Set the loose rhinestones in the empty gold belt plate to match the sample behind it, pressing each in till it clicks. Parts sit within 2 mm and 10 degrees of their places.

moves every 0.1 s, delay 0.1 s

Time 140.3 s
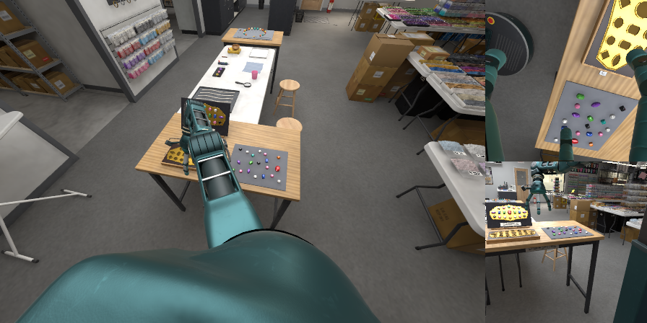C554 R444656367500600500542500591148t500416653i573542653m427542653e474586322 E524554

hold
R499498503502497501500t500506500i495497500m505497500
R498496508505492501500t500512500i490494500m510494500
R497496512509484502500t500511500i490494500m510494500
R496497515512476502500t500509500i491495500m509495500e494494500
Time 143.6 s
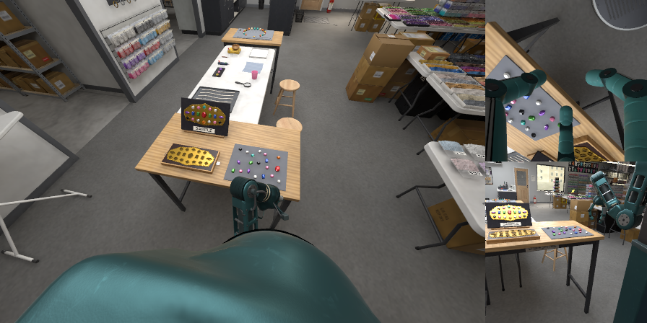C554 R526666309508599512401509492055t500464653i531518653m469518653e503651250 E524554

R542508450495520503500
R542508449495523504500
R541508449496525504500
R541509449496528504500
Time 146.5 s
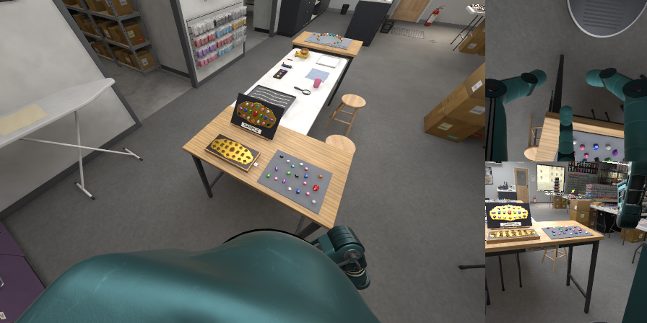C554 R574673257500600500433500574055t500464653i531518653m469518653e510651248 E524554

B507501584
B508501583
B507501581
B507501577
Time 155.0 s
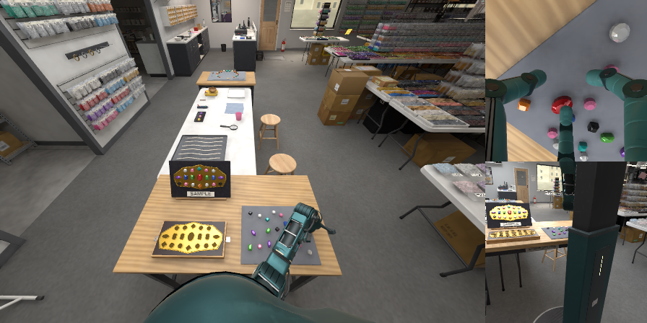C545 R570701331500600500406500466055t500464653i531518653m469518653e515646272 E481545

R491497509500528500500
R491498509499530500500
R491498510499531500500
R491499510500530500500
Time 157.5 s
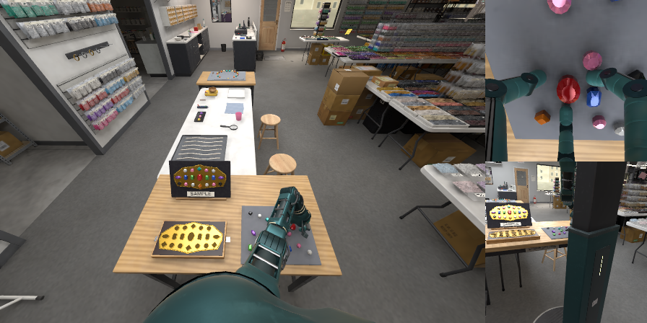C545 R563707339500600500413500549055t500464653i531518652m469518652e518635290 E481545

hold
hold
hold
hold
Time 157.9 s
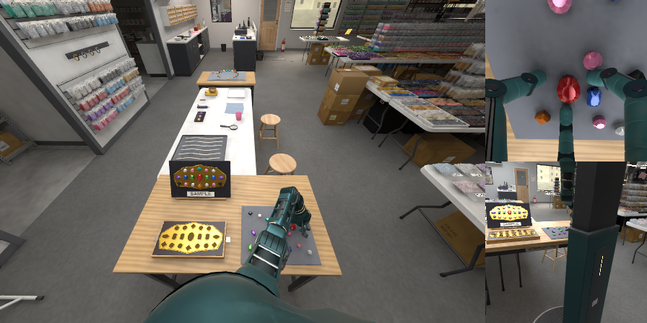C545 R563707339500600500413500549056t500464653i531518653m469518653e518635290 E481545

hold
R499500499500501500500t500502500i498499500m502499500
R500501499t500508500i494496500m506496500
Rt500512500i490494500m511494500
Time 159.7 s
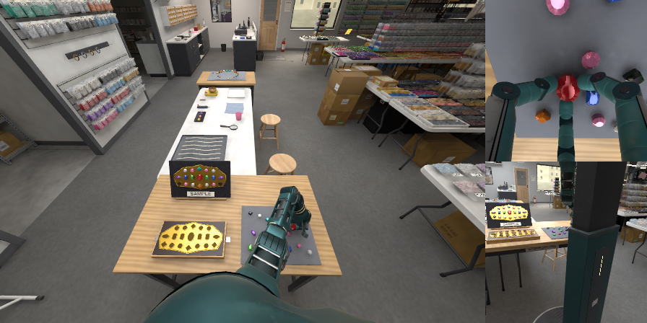C545 R563704338500600500413500549028t500480652i521512652m480511652e517636289 E481545

R500495500500475500500
R500499501500469500500
R500500501500468500500
R501500501500468500500
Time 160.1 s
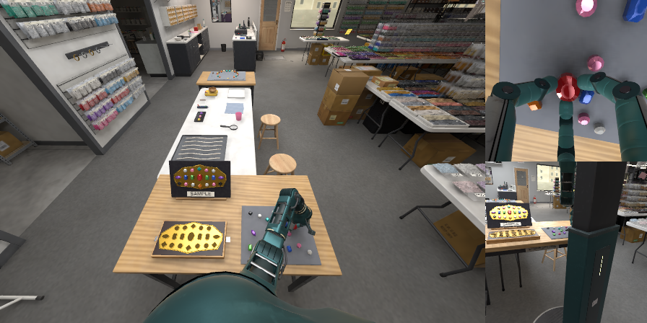C545 R563703339500600500401500517028t500480652i521512652m480511652e515640285 E481545

R500502500500470500500
R500507500500481500500
R500513500
R500511500t500508497i488493495m512494495
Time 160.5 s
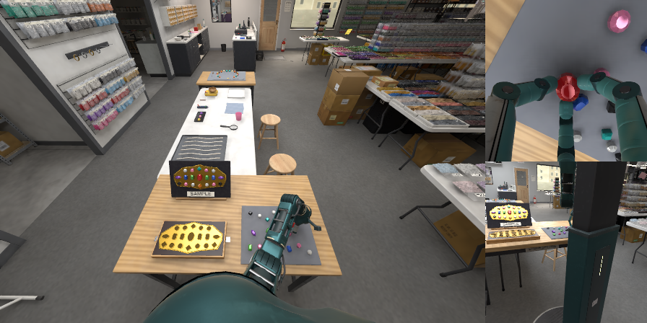C545 R563706339500600499402499482028t500480652i521512652m480511652e514643279 E481545

Rt500506498i490495496m509495496
hold
hold
R499501500t500505498i493496497m507496497
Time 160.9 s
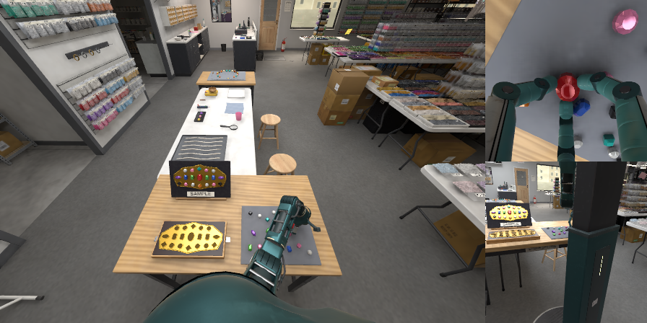C545 R563707339500600499402500483028t500479652i521512652m480511652e514643279 E481545

Rt500502499i497499499m502499499
R500501500t500499500i501500500m499500500
R500501500t500499500m499501500
Rt500498500i501501500m498501500
R500500500t500497500i502501500m498501500
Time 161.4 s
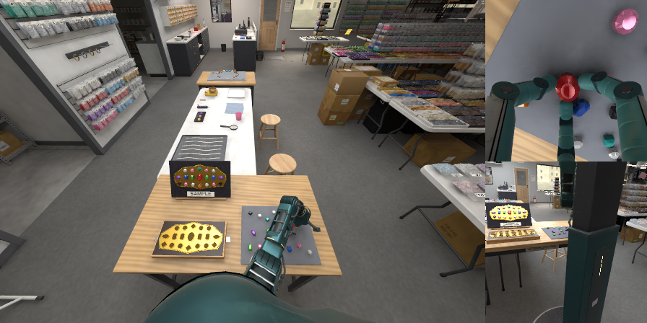C545 R563707339500600500401500483031t500478652i522513652m479512652e514643279 E481545

R500499500t500496500i503502500m497502500
R500496500i503502500m497502500
R500487500t500497500i501501500m498501500
R500480500i499500500
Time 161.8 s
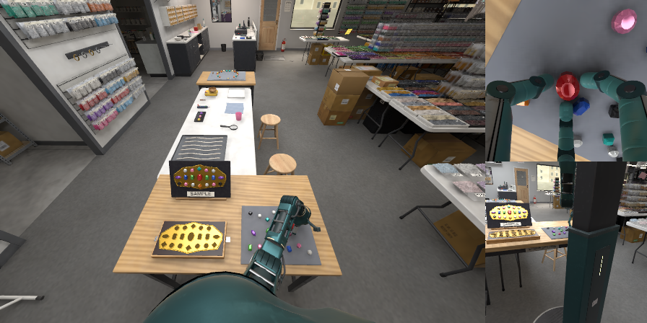C545 R563706339500600499401499483039t500474652i525514652m476514652e514643279 E481545

R500485500
hold
hold
R500500500
Rt500497500i503502500m497501500
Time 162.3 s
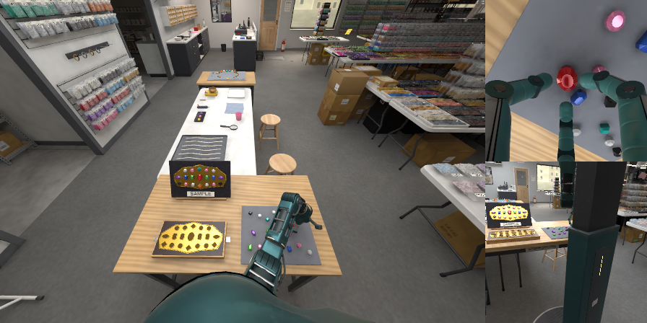C545 R563701339500600500402500483039t500472652i524514652m476514652e514643279 E481545

R500499500500504500500t500492500i507504500m493504500
R499499500500509500500
R499499500500517500500t500495500
R498500499500523500500
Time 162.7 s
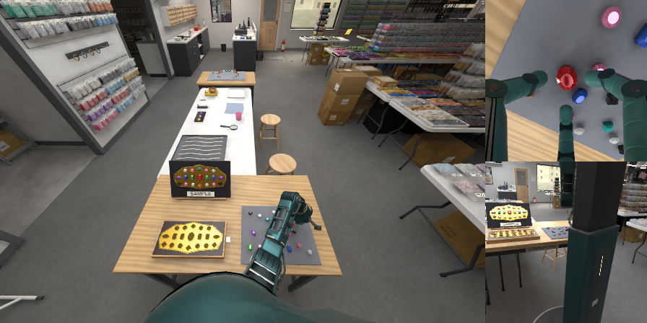C545 R563701339499600500400499492053t500465652i530517652m470517652e514643280 E481545

R499500500500526500500
R498500500500527500500
R498500499500527500500
R499500499499525500500
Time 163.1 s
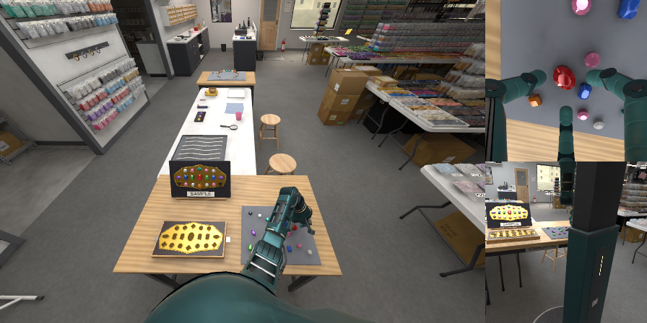C545 R562701339500600500404499529055t500464652i531518652m469518652e515640284 E481545

R499500500499519500500
R499500500500513500500
R499500499500507500500
hold
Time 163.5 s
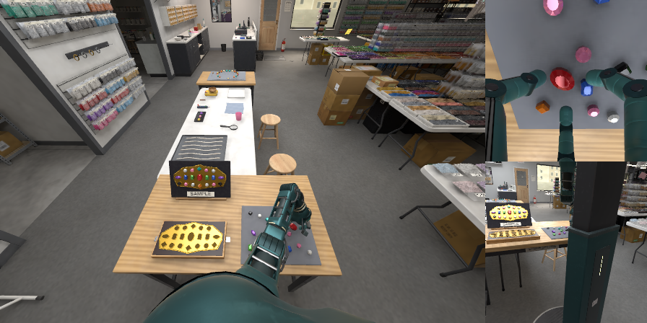C545 R562701338500600500415500553055t500464652i531518652m469518652e517636289 E481545

hold
R500500500
R501502500t500503500i498499500m502499500
R502510499t500508500i493496500m507496500
R503518498t500512500i490494500m510494500
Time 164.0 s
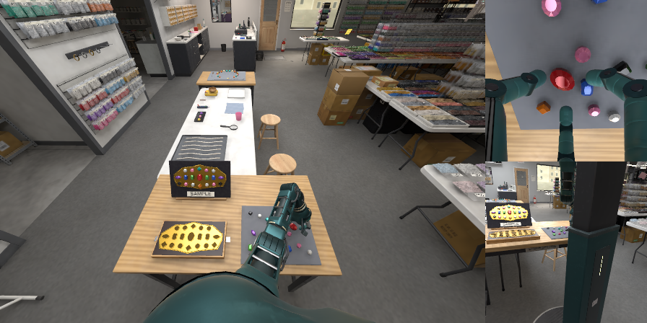C545 R562701338500600500415500553054t500465652i531518652m469518652e517636289 E481545

R502517498500499500500t500512500i490494500m510494500
R501509499t500502499i497498499m503498499
R500503500t500505498i493496497m507496497
Rt500505497i492495496m508495496
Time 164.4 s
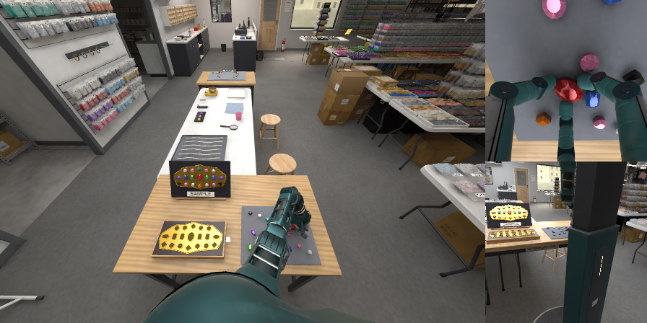C545 R563707338500600500415500552032t500476652i521512652m479512652e518635290 E481545

Ri493496497m507496497
Rt500505498i492495497m508495497
R499499500
R495491500500498500500
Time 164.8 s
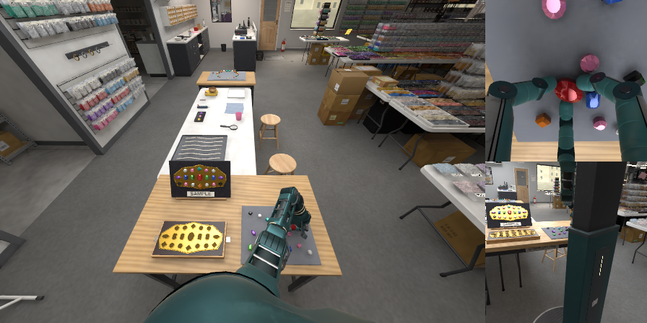C545 R563707338500600500415500552029t500478651i520512651m480512651e518636290 E481545

R488482499500494500500t500506498i491495496m509495496
R472476497500485500500
R455475495500477500500i490494496m510494496
R442478494500470500500t500507497i489494495m511494495
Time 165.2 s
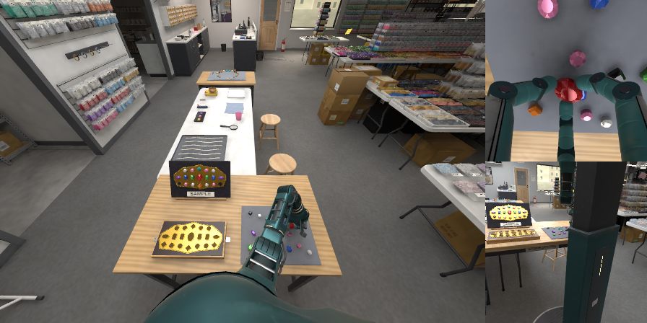C545 R557701337500600500410500543029t500478651i520511651m480512651e513640285 E481545

R437483493500467500500t500508497i488493494m512493494
R434487493499465500500
R434490493499465500500
R434492494500465501500
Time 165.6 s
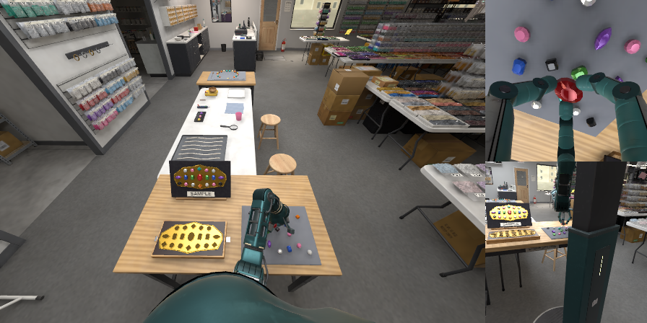C545 R529693335501600500400501493028t500479651i520511651m480511651e498650269 E481545

R433494494500465501500
R433496493500464501500
R433497493500464501500
R433498494500464501500
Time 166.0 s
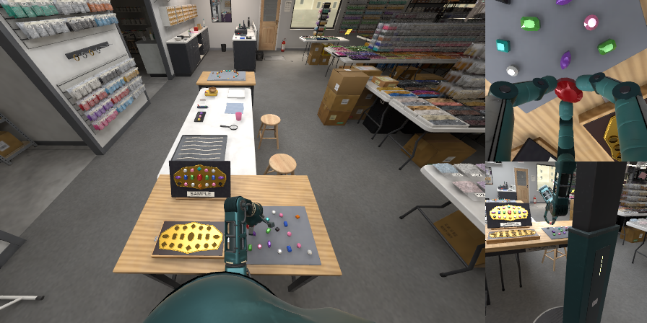C545 R505690332501600500413501451028t500479651i520511651m480511651e492652261 E481545

R432498494499465501500
R432500494499465501500
R432501494500464501500
R433503493500464502500
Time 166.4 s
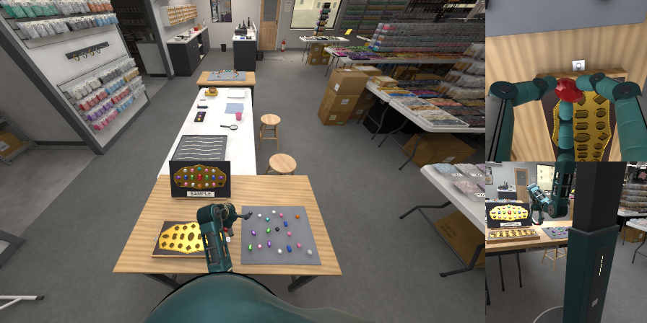C545 R474689329501600500453500412028t500479651i520511651m480511651e488653256 E481545

R433503493500465502500
R435505494500466501500
R439507495500468501500
R454510496499476501500
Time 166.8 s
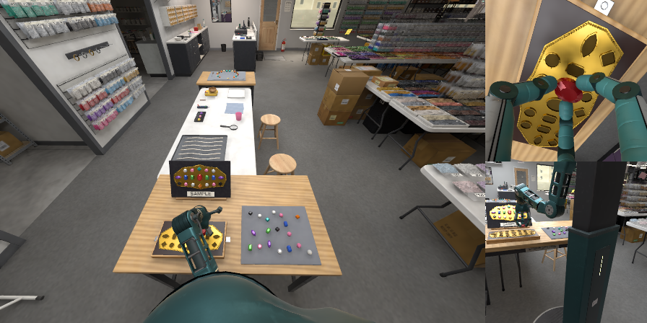C545 R450691327501600500495500400028t500479651i520511651m480511651e484652257 E481545

R470510497500484501500
R485506499500492502500
R495502500i488494495m512494495
R500500500500500501500
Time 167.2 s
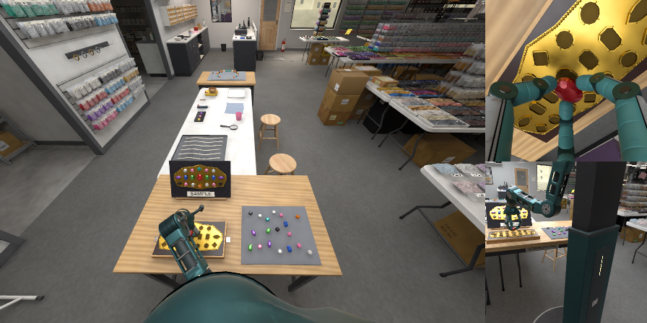C545 R436694325501600500521500402028t500479651i520511651m480511651e480651259 E481545

hold
R499501500
R499509500500502500500i487494494m512494494
R500517499500503500500t500507497i487494494m512494494
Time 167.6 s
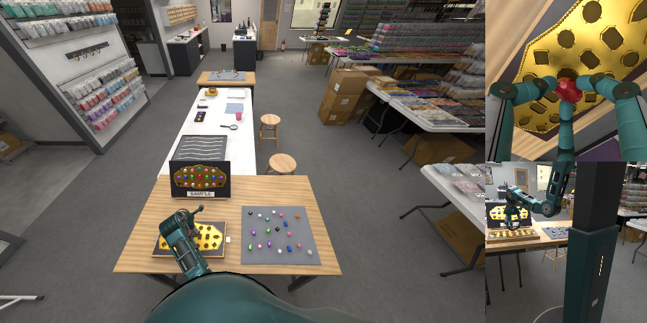C545 R436694325500600500521500402028t500479651i520511651m480511651e480651259 E481545

R501516499i487494494m512495494
R501510499i487494494m512495495
R500504500i487494494m512495495
Ri487494494m512495495
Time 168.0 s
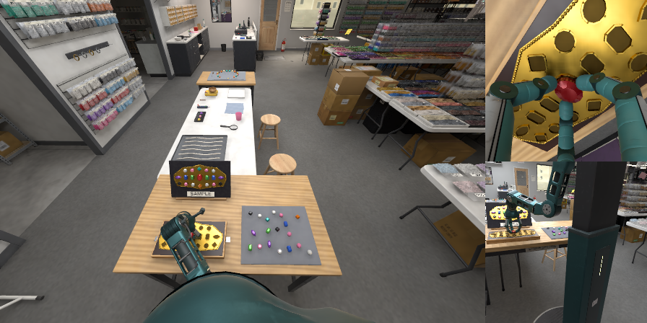C545 R436700325500600500518500402028t500479651i520511651m480511651e481652258 E481545

Ri487494494m512495495
Ri487494494m512495495
Rt500505498i490496496m509496496
Rt500502499i497499499m503499499
R499502500t500499500i501500500m499500500
Rt500499500m499501500
R500502499t500498500i501501500m498501500
hold
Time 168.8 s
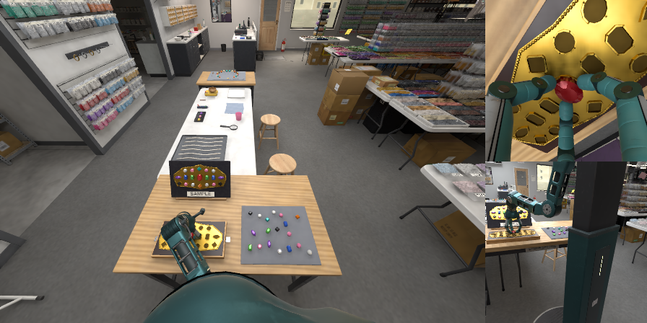C545 R436701325500600500518500402032t500477651i521512651m479512651e481652258 E481545

R500500500
R500499500
R500496500
R500489500m501500500
R500484500
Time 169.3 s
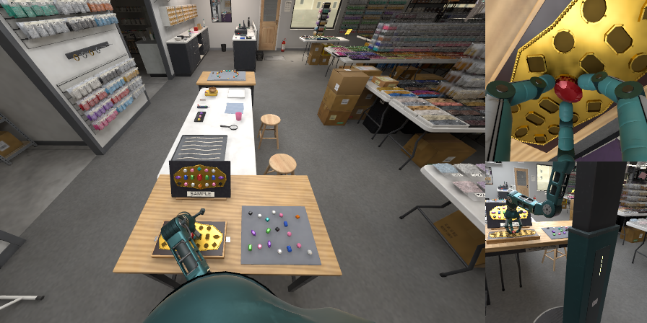C545 R436700325500600500518500402033t500476651i522513651m478513651e481652258 E481545

R500487500t500499500i501500500m500500501
Rt500497501i501501501m499501501
Ri502501501m498501501
hold
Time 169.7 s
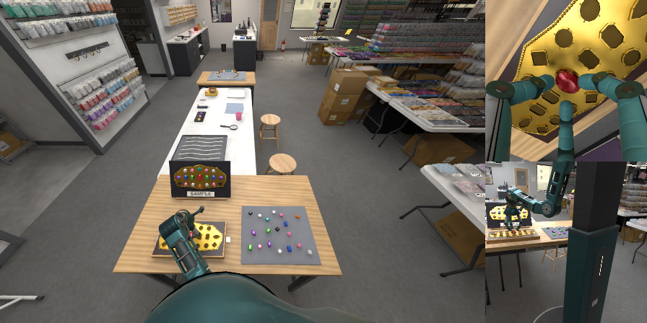C545 R436695325500600500518500402035t500474652i523513652m478513652e480652258 E481545

Rt500501500i498499500m502499500
R500501500t500507500i493496500m507496500
R500502499t500511500i490494500m510494500
Rt500511500i490494500m510494500
R500501498t500502500i497498499m503498499
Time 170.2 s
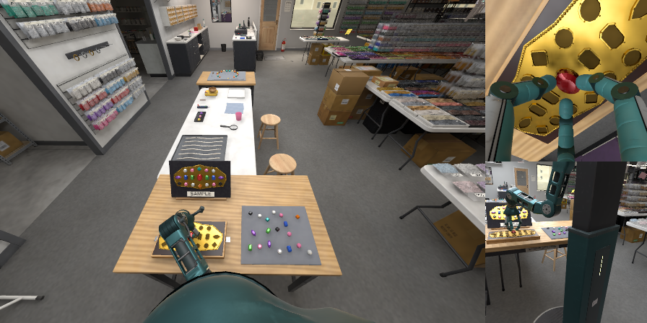C545 R436696325500600500518500402021t500482652i516509653m484509653e481652258 E481545

R500501499t500509496i487493493m513493493
R500502499t500504500i497498500m503498500
Rt500505498i493496497m507496497
R500502500t500511494i485492491m514492491
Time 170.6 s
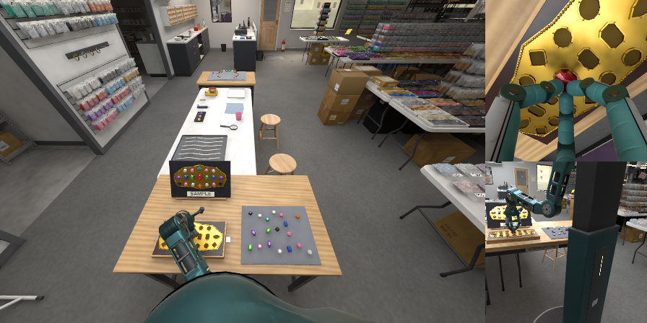C545 R436696324500600500518500402003t500489650i508504649m492504649e481652258 E481545

R500505500t500498501i501501501m498501501
R500508500t500499502i500500501m500500501
R501510499t500497502i501501501m499501501
R501513499t500503499i495497497m506497497
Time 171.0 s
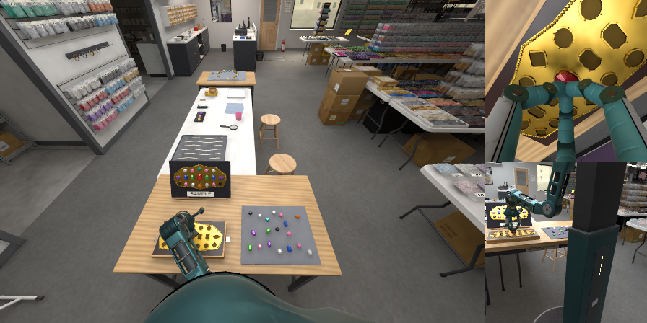C545 R435697325499600501518501402000t500491650i507504650m493504650e480652258 E481545

R501513499t500508496i489493493m512493493
hold
Ri488493493m512493493
Rt500507497
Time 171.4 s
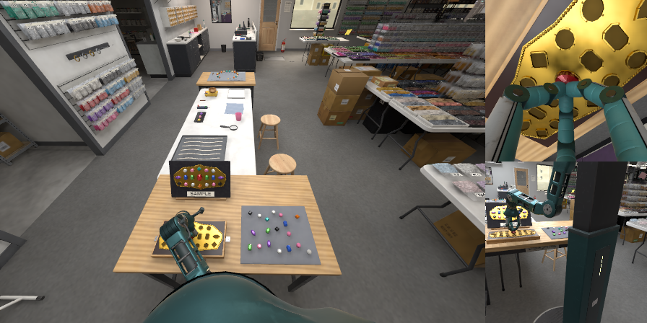C545 R435698326499600502518502402000t500493649i506503649m494503649e480652259 E481545

R501511498i489494493m511494493
R501504498t500500499i496498497m504498497
R502496498t500487503i510506502m490506502
R508489497499503499500t500481503i519511503m481511503
R517484497500506500500t500480503i519511503m481511503
